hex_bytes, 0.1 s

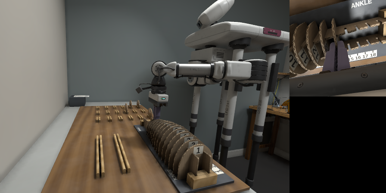R 61 202 631, -1 100 0, -30 -1 95, 3. Base. Camera 286, 1 16 99, 100 -5 0

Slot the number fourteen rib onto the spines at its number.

800800800800800800E02800800800
